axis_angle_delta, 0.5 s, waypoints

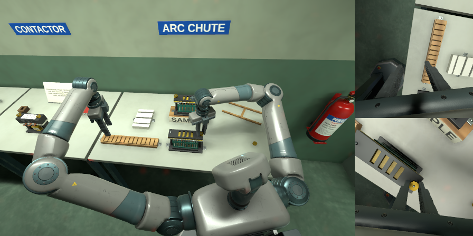R 466 9 149, 0 0 -100, 19 -98 0, 24. L 498 482 278, 0 0 -100, 100 0 0, 60. Base. Camera -109 203 923, 68 -8 -73, -18 -98 -6

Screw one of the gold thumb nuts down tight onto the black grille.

right position: -0.1 0.2 0.0; rotation: 0.00 0.00 -1.00 67.8; gripper: 1.4
left position: 0.0 0.1 0.0
base: 0.0 0.0 0.0
